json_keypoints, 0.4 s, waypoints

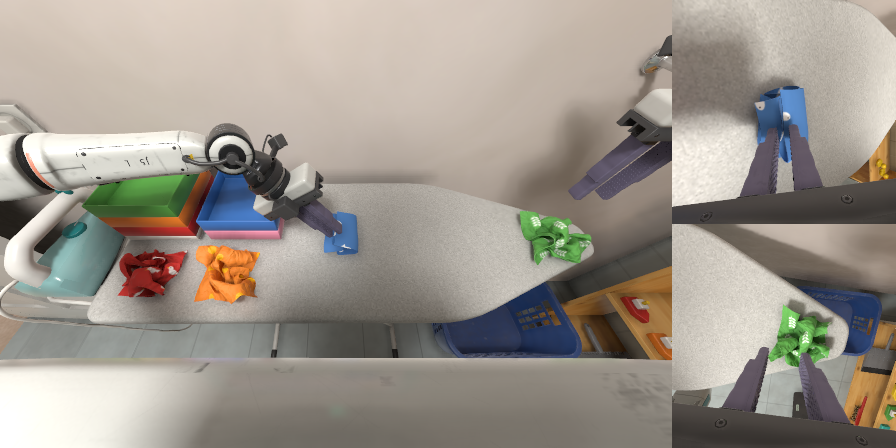R 427 -469 1044, 0 0 -100, 1 -100 0, 40. L 423 8 923, 0 -57 -82, 0 -82 57, 15. Base. Head 0 55. Camera 142 0 1343, 57 0 -82, 0 -100 0
{"right": {"points": [427.0, -469.5, 1163.7, 426.7, -439.2, 1043.7, 427.2, -499.7, 1043.7]}, "left": {"points": [423.5, 76.5, 1021.8, 423.4, -6.3, 933.2, 423.3, 22.0, 913.4]}, "base": [0.0, 0.0, 0.000], "head": [0.001, 0.959]}

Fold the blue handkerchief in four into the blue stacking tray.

{"right": {"points": [427.1, -469.7, 1163.8, 426.8, -439.5, 1043.8, 427.3, -499.9, 1043.8]}, "left": {"points": [422.4, 67.8, 1019.5, 423.1, -20.3, 934.6, 423.2, 18.7, 907.4]}, "base": [0.2, 0.0, 0.000], "head": [-0.001, 0.958]}
